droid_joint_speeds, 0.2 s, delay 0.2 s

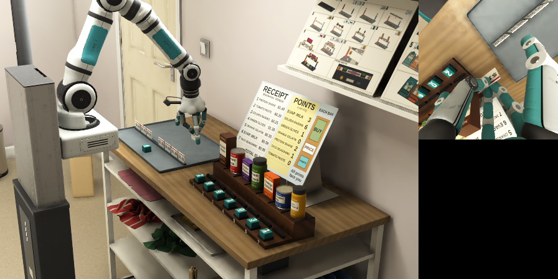R joints 4 16 124 11 33 -11, 513 -7 177, 12 9 -99, 99 -4 12, 2, tips 0 -7 146, 89 -29 145, 6 7 148, -6 8 147, -89 -29 146. Torso joints 779. Base. Camera -550 -1974 1003, 46 81 -36, 87 -50 0

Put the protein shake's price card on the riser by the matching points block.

[0.41, 0.25, -0.16, 0.07, -0.03, -0.45, 1.00, 0.000, 0.000, 0.000, -0.001, 0.000, 0.005, 0.000, 0.000, 0.000, 0.006, 0.006, 0.000, 0.000, 0.000, 0.000, 0.000, 0.000, 0.000, 0.00]
